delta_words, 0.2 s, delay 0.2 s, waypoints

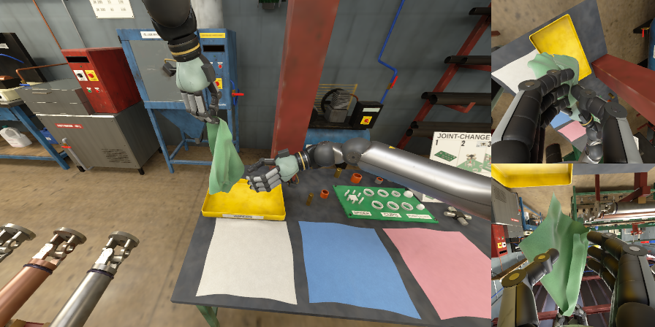R 21 356 400, -94 35 -2, 2 0 -100, 40, tips 0 -29 145, 23 28 147, 0 28 146, -23 28 146. L -94 169 441, 16 95 25, 53 -30 79, 0, tips 0 6 143, 23 -8 147, 0 -11 146, -23 -8 147. Base. Head 6 37. Camera 562, 0 61 79, 100 0 0

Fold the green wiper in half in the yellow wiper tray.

R left 5 down 1 near 5 ccw 2 tipleft 1 close 1t500500500i500500499m500500499r500500499 L right 0 cw 7t500495498i500500500m500506498r500500500 B500500500 E499502
